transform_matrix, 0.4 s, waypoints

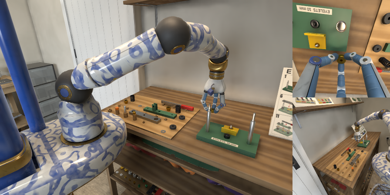R 583 -197 97, 0 1 -100, 21 98 1, 18, tips 0 -17 146, 15 8 146, -15 9 146. Base. Camera -104 -559 464, 59 72 -38, 76 -65 -6
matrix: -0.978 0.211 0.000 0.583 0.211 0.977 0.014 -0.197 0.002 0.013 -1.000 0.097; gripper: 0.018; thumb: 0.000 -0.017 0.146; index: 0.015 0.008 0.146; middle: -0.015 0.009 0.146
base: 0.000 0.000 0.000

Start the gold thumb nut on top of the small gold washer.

matrix: -0.957 0.291 0.002 0.590 0.291 0.957 0.006 -0.272 0.000 0.006 -1.000 0.076; gripper: 0.003; thumb: 0.000 -0.006 0.141; index: 0.000 0.001 0.139; middle: 0.000 -0.001 0.137
